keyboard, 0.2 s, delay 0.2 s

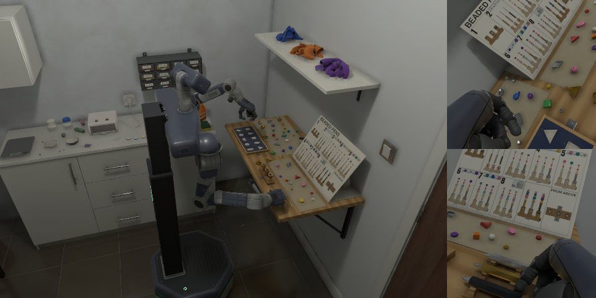R 261 1178 1262, 12 83 55, 91 -31 26, 8, tips 15 30 124, 15 63 126, 6 44 75, -10 40 66, -22 39 59. L 142 998 1741, 0 100 0, -97 0 23, 13, tips 17 -27 107, 17 -67 108, 6 -43 74, -10 -40 66, -21 -39 59. Base. Camera 2062, 0 57 82, 100 0 0

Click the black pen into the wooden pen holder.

R> w1 x8 thumb 0 1 0 index 0 -2 0
